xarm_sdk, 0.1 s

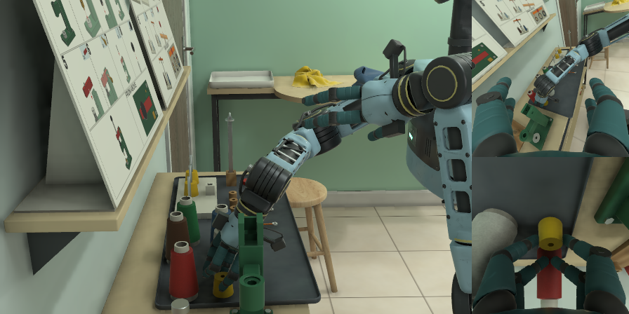R 549 138 50, 47 0 -88, 0 100 0, 29, tips 18 -22 131, 19 23 131, -19 8 127, -19 -10 127. L 333 230 383, 48 -77 -42, -87 -39 -29, 112, tips 19 66 131, 19 -66 131, -19 -66 131, -19 66 131. Base. Camera 519 1091 621, -1 -94 -33, -100 2 -2
right.set_servo_cartesian([548.7, 138.1, 50.1, -180.0, 28.0, -179.8])
right.set_gripper_position(219)
right.move_thumb(18.5, -21.9, 130.6)
right.move_index(18.6, 23.1, 131.3)
right.move_middle(-18.6, 8.2, 126.9)
right.move_ring(-18.6, -9.8, 127.4)
left.set_servo_cartesian([332.9, 230.2, 382.9, -145.4, -59.1, -96.5])
left.set_gripper_position(850)
left.move_thumb(18.6, 66.0, 131.1)
left.move_index(18.6, -66.2, 131.0)
left.move_middle(-18.6, -66.2, 131.0)
left.move_ring(-18.6, 66.0, 131.1)
base.move(0.0, 0.0, 0.0)

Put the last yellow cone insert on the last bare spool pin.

right.set_servo_cartesian([554.6, 134.9, 94.3, -179.9, 28.0, -179.8])
right.set_gripper_position(107)
right.move_thumb(18.5, -11.9, 128.0)
right.move_index(18.6, 8.0, 127.1)
right.move_middle(-18.6, 8.5, 126.7)
right.move_ring(-18.6, -8.9, 126.9)
left.set_servo_cartesian([332.8, 230.3, 383.0, -145.3, -59.0, -96.6])
left.move_thumb(18.6, 66.1, 131.0)
left.move_ring(-18.6, 66.2, 131.0)
base.move(-0.2, 0.0, 0.0)
